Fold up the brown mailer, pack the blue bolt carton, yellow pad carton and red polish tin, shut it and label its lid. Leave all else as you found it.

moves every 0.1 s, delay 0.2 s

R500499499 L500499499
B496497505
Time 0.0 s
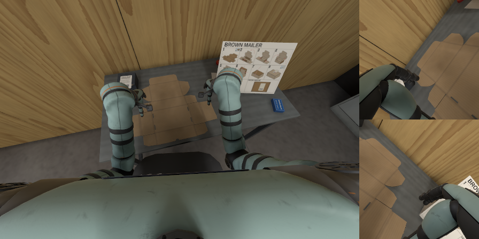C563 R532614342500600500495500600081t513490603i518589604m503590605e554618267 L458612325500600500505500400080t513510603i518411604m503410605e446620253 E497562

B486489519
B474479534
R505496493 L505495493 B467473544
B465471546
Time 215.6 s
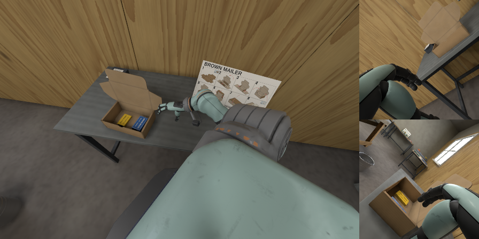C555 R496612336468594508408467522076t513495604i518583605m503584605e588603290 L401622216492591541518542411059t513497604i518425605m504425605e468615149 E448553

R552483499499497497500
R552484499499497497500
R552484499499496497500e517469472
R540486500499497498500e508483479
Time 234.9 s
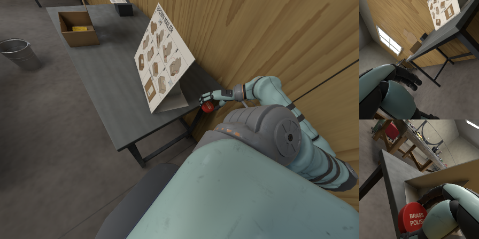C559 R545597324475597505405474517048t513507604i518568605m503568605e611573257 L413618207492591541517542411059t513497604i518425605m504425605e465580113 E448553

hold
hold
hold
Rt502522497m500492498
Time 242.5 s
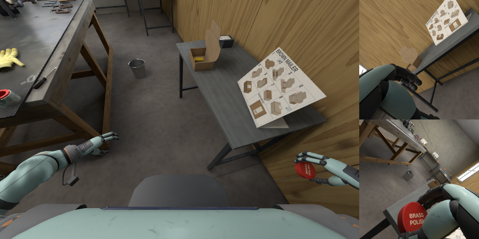C556 R599600270487597522453474584048t514507605i518568605m503568605e600566173 L426621299528591532441542431059t513497604i518425605m504425605e371574210 E500553

B557531451
B559532449
B561533448
B562533447
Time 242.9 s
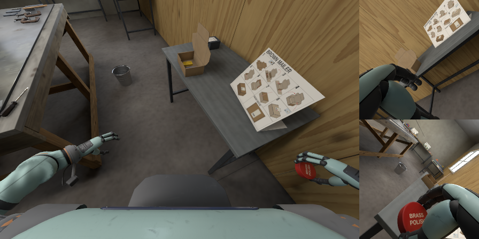C556 R599601270487597522453474584048t514507605i518568605m503568605e599566174 L426621299528591532441542431059t513497604i518425605m504425605e370574212 E500553

B561533447
B561533448
Rt500522497 B560532449
B557530451
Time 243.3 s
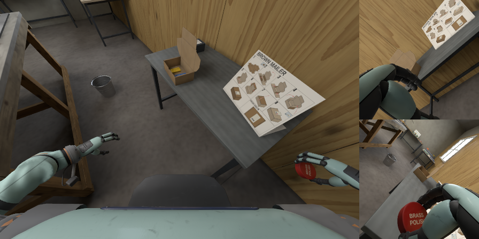C556 R599600270487597522452474584048t514507605i518568605m503568605e599566173 L426621299528591532441542431059t513497604i518425605m504425605e371574211 E500553

B554529453
B551528456
B547526459
B542523463
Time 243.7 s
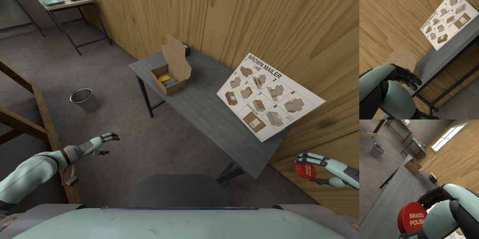C557 R599600269487597522453475584048t513507604i518568605m503568605e600566172 L426622299528591532441542431059t513497604i518425605m504425605e371574209 E500553

B537520468
B531517474
B524514479
B517511484
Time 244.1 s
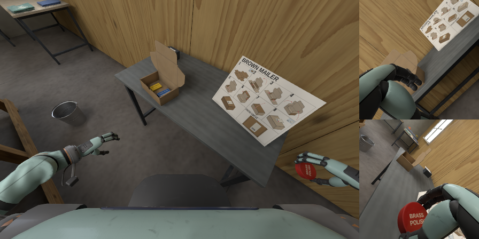C557 R599600269487597522453475584048t513507604i518568605m503568605e602566171 L426622299528591532441542431059t513497604i518425605m504425605e373574207 E500553

B511507490
B505503496
B502503497
B503508494
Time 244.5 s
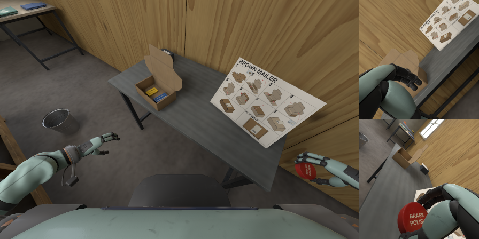C557 R599600269487597522452475584048t513507604i518568605m503568605e603566171 L426622298528591532441542431059t513497604i518425605m504425605e373574204 E500553

B505515489
B507521484
B510527480
B512534475
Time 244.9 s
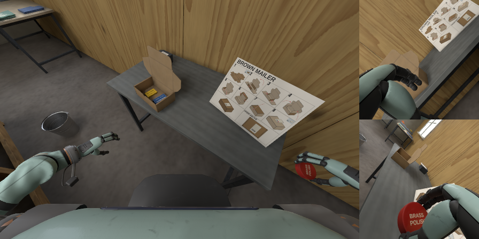C556 R598601270486597522453474584048t513507604i518568605m503568605e598566172 L425621299527591532441542431059t513497604i518425605m504425605e369574207 E500553

B514539471
B516544467
B518548463
B520552460
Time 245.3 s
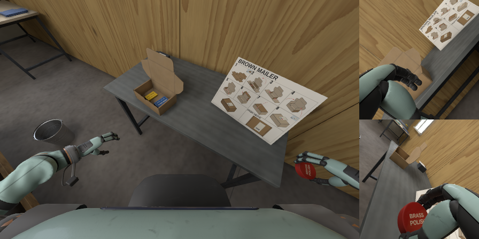C556 R599601270487597522453474584048t513507604i518568605m503568605e598566171 L426621299527591532441542431059t513497604i518425605m504425605e369574208 E500553

B522556457
B523560455
B524562453
B525564451
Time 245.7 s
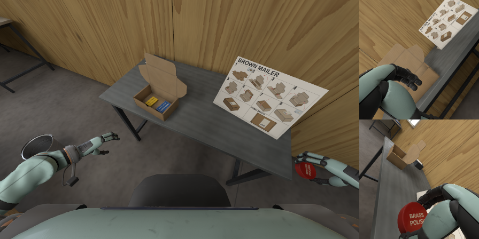C556 R599601270487597522453474584048t513507604i518568605m503568605e597566172 L426621299527591532441542431059t513497604i518425605m504425605e368574209 E500553

R500499501 B525565450
B526566450
B526566450
B525565450
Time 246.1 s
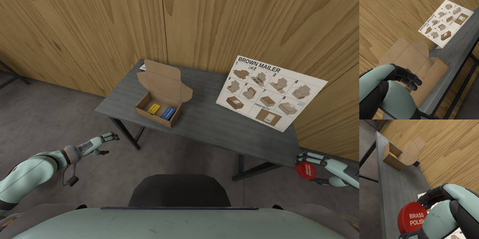C556 R599600270487597522453474584048t513507604i518568605m503568605e597566171 L426621299528591532441542431059t513497604i518425605m504425605e369574209 E500553

B525564451
B525562453
B523559455
B522557457
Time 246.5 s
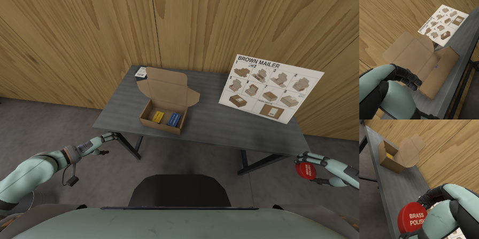C556 R599600270487597522453474584048t513507604i518568605m503568605e598566171 L426621299528591532441542431059t513497604i518425605m504425605e369574209 E500553

B520554459
B519549462
B517544466
B515540470
